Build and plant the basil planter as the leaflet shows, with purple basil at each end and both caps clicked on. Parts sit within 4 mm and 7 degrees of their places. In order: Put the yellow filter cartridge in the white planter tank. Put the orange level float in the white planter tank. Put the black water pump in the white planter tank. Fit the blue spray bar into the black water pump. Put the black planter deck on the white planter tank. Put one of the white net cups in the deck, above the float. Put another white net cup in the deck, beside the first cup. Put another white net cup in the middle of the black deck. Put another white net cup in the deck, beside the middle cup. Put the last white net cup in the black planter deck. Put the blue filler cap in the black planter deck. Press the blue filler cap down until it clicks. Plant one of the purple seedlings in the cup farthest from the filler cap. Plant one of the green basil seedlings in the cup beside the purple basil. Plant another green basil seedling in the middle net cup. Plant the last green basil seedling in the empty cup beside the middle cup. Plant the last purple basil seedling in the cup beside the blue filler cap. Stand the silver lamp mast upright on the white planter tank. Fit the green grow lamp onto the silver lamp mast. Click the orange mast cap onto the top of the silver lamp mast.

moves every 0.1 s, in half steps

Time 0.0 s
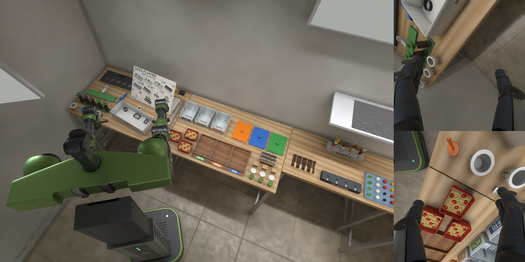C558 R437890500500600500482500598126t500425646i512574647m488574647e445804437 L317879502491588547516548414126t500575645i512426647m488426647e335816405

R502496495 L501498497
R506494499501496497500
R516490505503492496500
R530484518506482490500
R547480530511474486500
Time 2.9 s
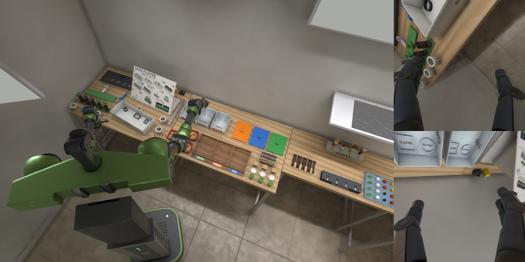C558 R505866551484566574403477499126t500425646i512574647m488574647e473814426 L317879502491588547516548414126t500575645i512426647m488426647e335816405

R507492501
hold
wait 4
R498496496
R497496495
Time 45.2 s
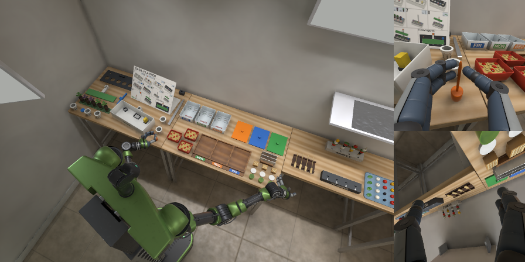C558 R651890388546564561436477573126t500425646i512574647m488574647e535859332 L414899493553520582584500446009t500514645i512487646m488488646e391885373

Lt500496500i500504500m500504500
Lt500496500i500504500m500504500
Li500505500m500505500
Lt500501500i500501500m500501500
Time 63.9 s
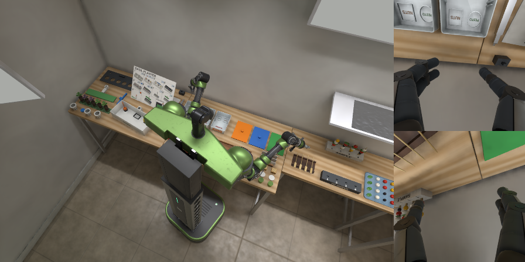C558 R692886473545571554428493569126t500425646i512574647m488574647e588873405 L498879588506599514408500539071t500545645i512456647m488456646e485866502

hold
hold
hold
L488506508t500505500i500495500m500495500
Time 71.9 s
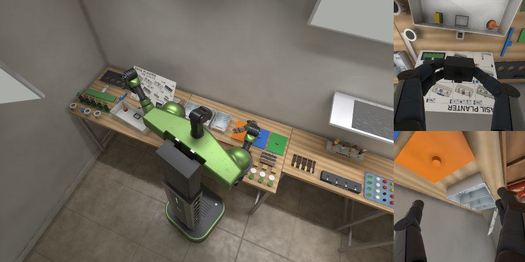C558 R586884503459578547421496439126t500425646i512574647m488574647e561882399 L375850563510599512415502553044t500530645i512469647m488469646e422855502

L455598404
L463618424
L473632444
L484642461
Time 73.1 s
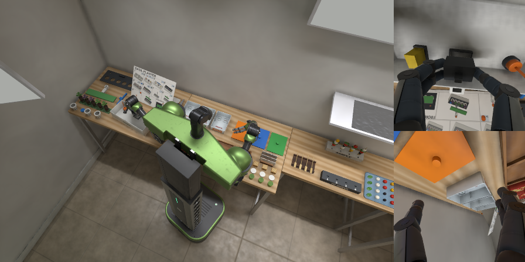C558 R586884504459578547421496439126t500425646i512574647m488574647e561882399 L368902550509599511416502553044t500530645i512469647m488469646e436876477

hold
hold
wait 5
L502506499
L504516503501502502500
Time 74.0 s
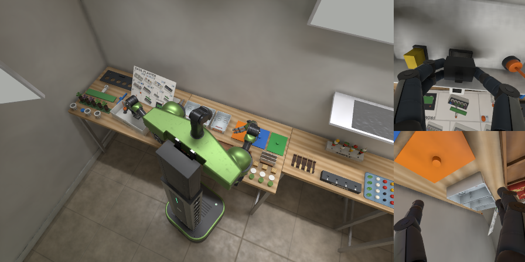C558 R586884504459578547421496439126t500425646i512574647m488574647e561882399 L368902550509599511415502553044t500531645i512469646m488469646e436876477

L505526504
L505530506
L505530504
L505528504
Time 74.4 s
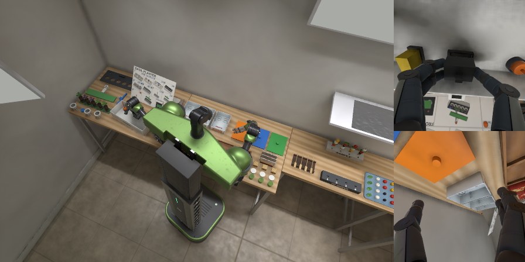C558 R586884504459578547421496439126t500425646i512574647m488574647e561882399 L368907551509599511416501554044t500531645i512469646m488469646e437876476

L504524503
L503522501
L502522499
L501522497
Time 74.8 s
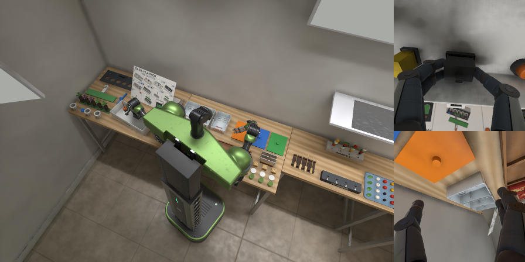C558 R586884504459578547421496439126t500425646i512574647m488574647e561882399 L369911551509599511416501554044t500531645i512469646m488469646e438877476

hold
hold
hold
hold
Lt500484496i500514496m500513497
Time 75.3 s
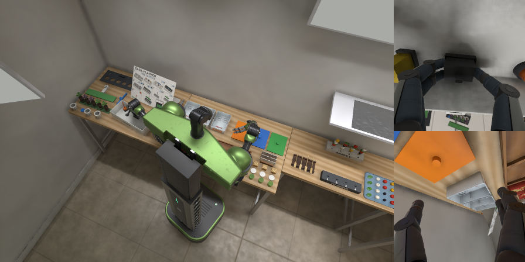C558 R586884504459578547421496439126t500425646i512574647m488574647e561882399 L369913551509599511416501554044t500531645i512469646m488469646e438877475

L499496498t500495499i500505499m500505499
Lt500501500i500499500m500499500
R502498499 L499494498t500502500i500498500m500498500
R500490513496502500500 L501482497t500503500i500497500m500497500
R500480531493502499500 L501464497t500504500i500496500m500496500
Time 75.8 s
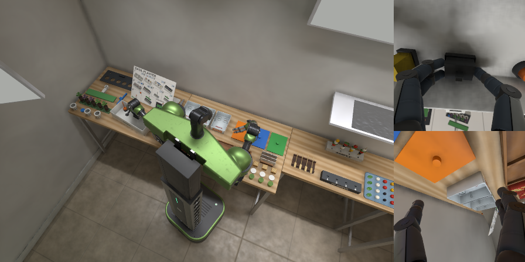C558 R586884505460579546421495439126t500425646i512574647m488574647e562882399 L369912551509599511416501554050t500534645i512467646m488467646e438877476

R499464559485504497500 L503438496501502502500t500507500i500494500m500494500
R499452581479506495500 L509418495t500505500m500496500
R498442598477508494500 L526396489500506500500i500497500
R498438600475510495500 L547386482500508500500m500499500
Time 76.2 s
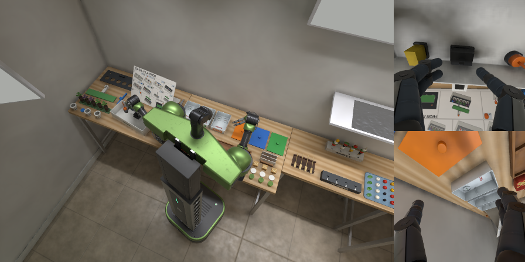C558 R586877517463584539419490442126t500425646i512574647m488574647e566876415 L371899551508599512417500556060t500539645i512462646m488463646e437876477

R497444587478508496500 L573388476499510498500
R499454568482508496500 L595398471499510498500
R500470540 L615414470499510498500
L627426471499510498500
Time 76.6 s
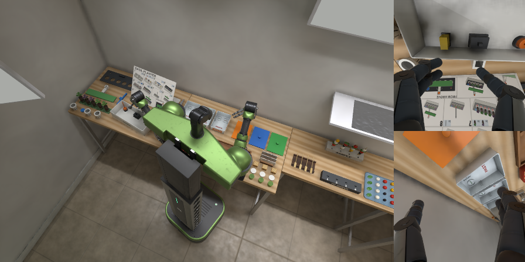C558 R586871528466588532417487447126t500425646i512574647m488574647e568866431 L385884547508599511420500560060t500539645i512462646m488462646e440877477

L636438475499510498500
L638448480499510498500
L643458485499510498500
L644464491499510498500
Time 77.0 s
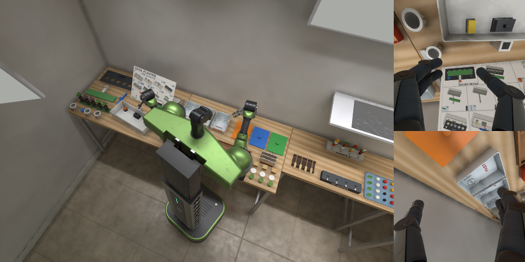C558 R586870528466589532416487447126t500425646i512574647m488574647e568865432 L407876545509599511423500564060t500539645i512462646m488462646e448880475

L646470495499510498500
L646472499499510498500
L647476505499510498500
L647480510500510500500
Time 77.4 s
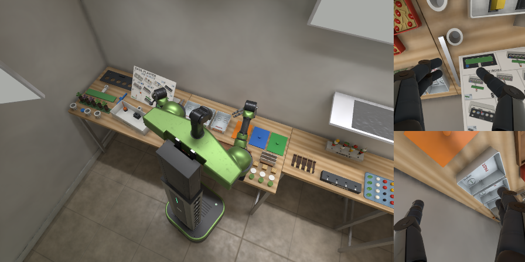C558 R586870529466589532416487447126t500425646i512574647m488574647e568865432 L430872545510599510427500568060t500539645i512462646m488462646e456881474

L647482514502510499500
L645484520501510497500
L645486524501510497500
L643488530499510498500
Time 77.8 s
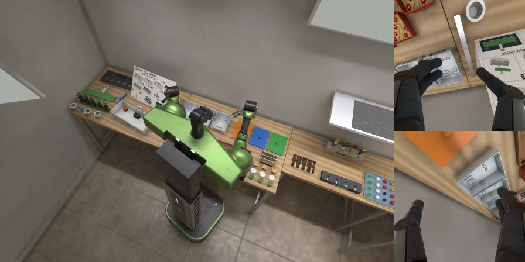C558 R586870529466589532416487447126t500425646i512574647m488574647e568865432 L453869549510599509431500572060t500539645i512462646m488462646e463881476

L644490534500510500500
L642490539500510500500
L639492543500510500500
L637492548501510497500
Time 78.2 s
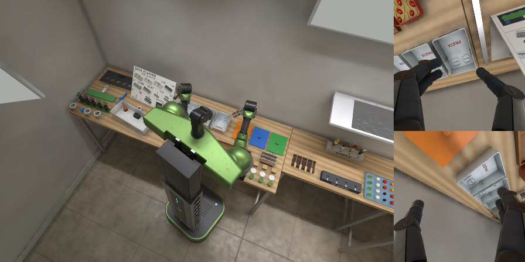C558 R586870529466589532416487447126t500425646i512574647m488574647e568865432 L476868555510599508435500576060t500539645i512462646m488462646e471879481

L637494553501510497500
L636494558501510497500
L632494565502510499500
L630496568502510499500
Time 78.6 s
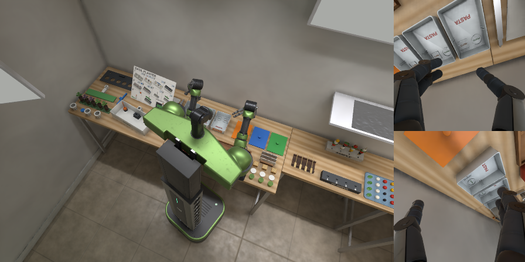C558 R586870529466589532416487447126t500425646i512574647m488574647e568865432 L497868565511599508439501579060t500539645i512462646m488462646e480875489

L624496571500510500500
L615496571502510499500
L594496564
L571498551502506499500
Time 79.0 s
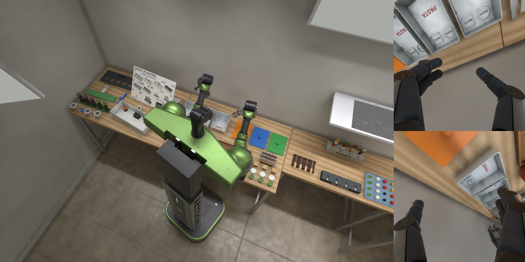C558 R586870529466589532416487447126t500425646i512574647m488574647e568865432 L514868576511599507443501582060t500539645i512462646m488462646e489868497

L543498532
hold
hold
hold
hold
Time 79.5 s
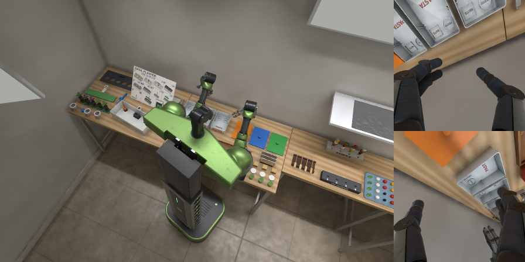C558 R586870528466589532416487447126t500425646i512574647m488574647e568866432 L518868580512599507444501583060t500539645i512462646m488462646e492865500

R501500497
R501508497e501508502 L501508497e501508502
R501524497e501524502 L500524496e501526502
R500544496e503542501 L500544496e500542500
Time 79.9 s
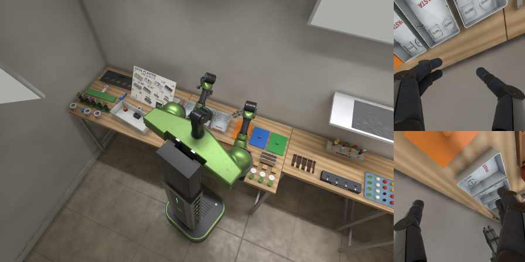C558 R586873528466589532416487447126t500425646i512574647m488574647e568867432 L518870579512599507444501583060t500539645i512462646m488462646e492867500

R499560498e501554497 L499558498e499554498
R499564498e501558497 L499564498e499558498
R499564498e502558499 L499562498e499558498
R501552497e502554504 L500552496e501554502
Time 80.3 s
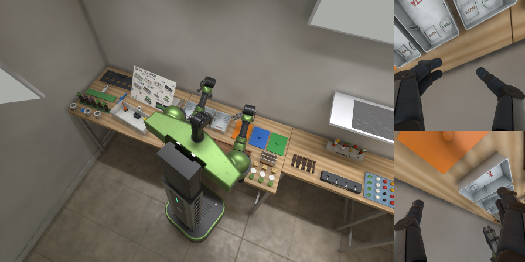C558 R586883529466589532416487447126t500425646i512574647m488574647e568876431 L518880580512599507444500583060t500539645i512462646m488462646e491876499

R500536496e504544507 L500534496e504544507
hold
hold
hold
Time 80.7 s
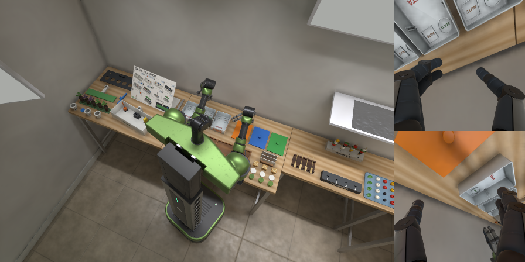C558 R586886528466589532416487447126t500425646i512574647m488574647e568881432 L518883579512599507444500583060t500539645i512462646m488462646e492881500

hold
hold
B496501500
B487502500
R498498496 L498498496 B475504500
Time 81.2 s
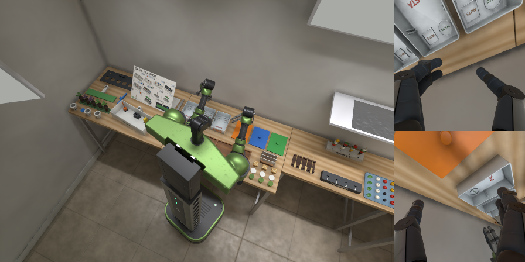C558 R584887527466589531416486447126t500425646i512574647m488574647e566881431 L517884578511599507444501583060t500539645i512462646m488462646e490881498

B463506500
B453507499
B444508499
B439510500
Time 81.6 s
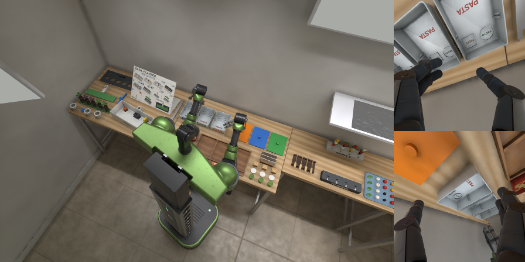C558 R567886512466589532416487447126t500425646i512574647m488574647e552882417 L500883563512599507444500583060t500539645i512462646m488462646e476882485

B436510500
B436510499
B439510499
B444509500
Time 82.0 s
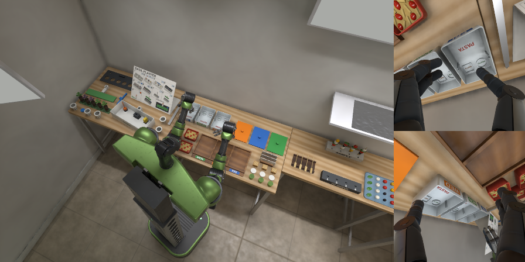C558 R546886494466589532416487447126t500425646i512574647m488574647e531881399 L479883545512599508444500583060t500539645i512462646m488462646e455881467

B451508500
B460506500
B471504499
B483502500
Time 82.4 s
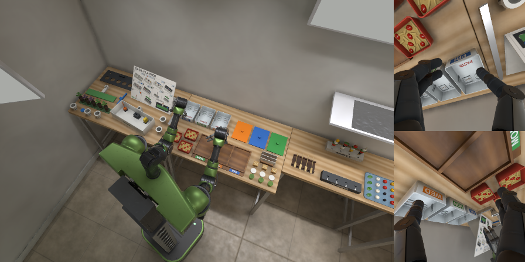C558 R534886483466589532416487447126t500425646i512574647m488574647e517881388 L467883534512599508444500583060t500539645i512462646m488462646e441881456

B494502500
B500505502
B500511504
B499518507
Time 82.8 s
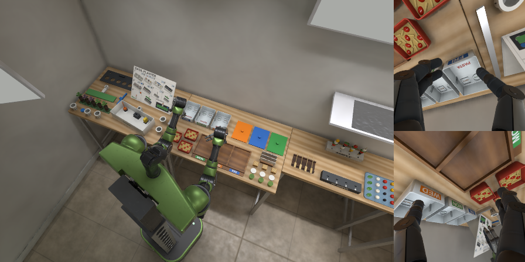C558 R532887486465588531417486447126t500425646i512574647m488574647e514881388 L465884536511599507443500582060t500539645i512462646m488462646e438881456

B498524510
B497530513
B496536515
B496542516
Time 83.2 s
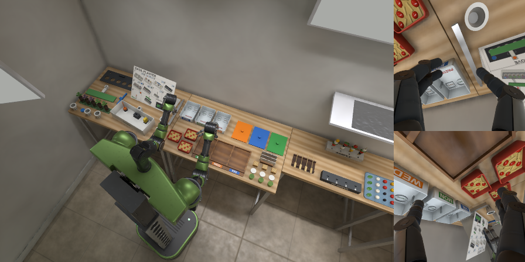C558 R514886496464588530419487443126t500425646i512574647m488574647e503881398 L445883544511599508440500580060t500539645i512462646m488462646e424881463

B496546518
B495550520
B495555523
B495559524
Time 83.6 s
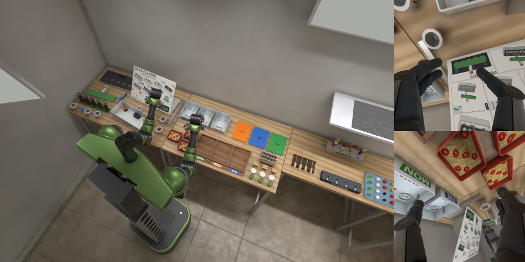C558 R487886513463588528423487438126t500425646i512574647m488574647e482881413 L414883557511599509435500576060t500539645i512462646m488462646e400881473

B494562525
B493564526
B494566527
B494567528
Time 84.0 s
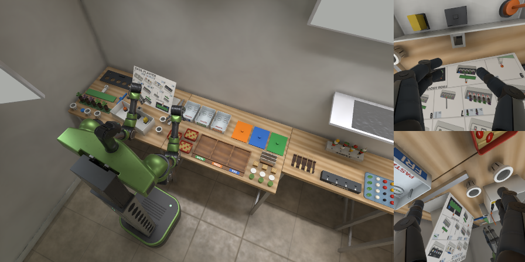C558 R450886532461589525428487432126t500425646i512574647m488574647e454881432 L374883570510599509429500571060t500539645i512462646m488462646e367881485

B493567528
B493567528
B494567527
B494566527
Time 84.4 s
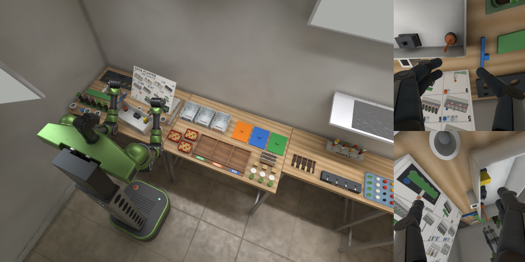C558 R411886548459589521433487427126t500425646i512574647m488574647e423881449 L332883580509599510424501565060t500539645i512462646m488462646e332881495

B494564526
B494561525
B494558523
B495554522
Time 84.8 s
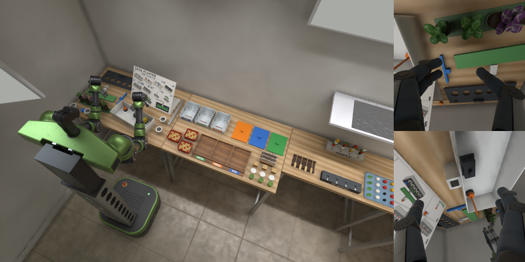C558 R375886560457589518439487422126t500425646i512574647m488574647e394881462 L294884585509599511419501559060t500539645i512462646m488462646e300881501

B495550521
B496546519
B497541516
B497535514
